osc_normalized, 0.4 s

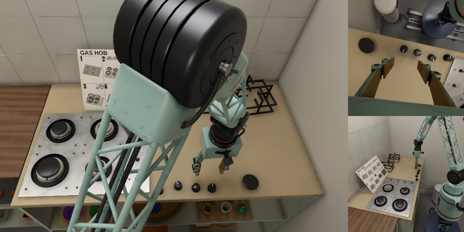R 478 -384 86, 1 3 -100, -9 100 3, 88. Camera 30 -202 1005, 61 -4 -79, -3 -100 3

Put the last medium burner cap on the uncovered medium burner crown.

[-0.070, -0.680, -0.037, 0.000, 0.000, 0.000, 0.00]
